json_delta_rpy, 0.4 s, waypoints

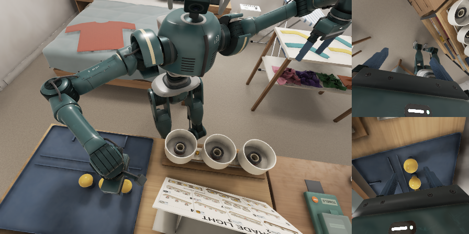R 406 -454 125, -1 0 -100, 83 -55 -1, 68. L 351 331 402, 0 0 -100, 0 -100 0, 110. Base. Camera 609 -397 736, -50 31 -81, 45 89 7

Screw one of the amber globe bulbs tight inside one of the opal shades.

{"right": {"position": {"x": 0.8, "y": -0.8, "z": -60.5}, "rotation": {"roll": -0.1, "pitch": -0.3, "yaw": 0.0}}, "left": {"position": {"x": -0.1, "y": 0.1, "z": -0.4}}}
